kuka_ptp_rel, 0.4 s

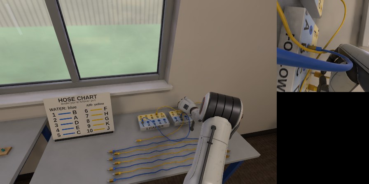R joints 37 43 97 121 43 133, 754 -414 79, 57 -64 -51, 78 62 9, 0, tips 22 52 156, 26 77 159, 9 65 87, -15 62 78, -32 60 71. Torso joints 469. Base. Camera 29 139 775, 82 -15 -56, -18 -98 0

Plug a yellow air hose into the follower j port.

PTP_REL {A1 0.08, A2 0.53, A3 0.11, A4 0.58, A5 0.92, A6 -1.27}
GRIP(0.4)
SET_thumb({thumb_x 0.8, thumb_y 3.9, thumb_z -1.9})
SET_index({index_x 0.6, index_y -3.8, index_z -2.0})
SET_middle({middle_x 0.0, middle_y 0.0, middle_z 1.1})
SET_little({little_x -0.8, little_y -0.1, little_z 1.2})
